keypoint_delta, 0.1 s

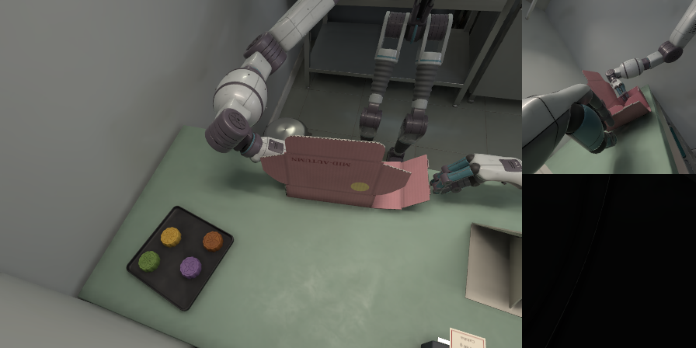R -15 737 496, 10 99 0, 98 -10 -15, 3, tips 22 46 152, 30 70 154, 6 69 153. L 369 719 409, -66 75 2, 75 66 -2, 14, tips 21 -40 154, 30 -75 154, 6 -75 155. Base. Camera 1654, -11 82 56, 99 14 0

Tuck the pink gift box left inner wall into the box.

R500508499504499501495500502t500525490i499481492m501492497 L481515508494495498501500498t501500499i500500499m500500500 B500500500
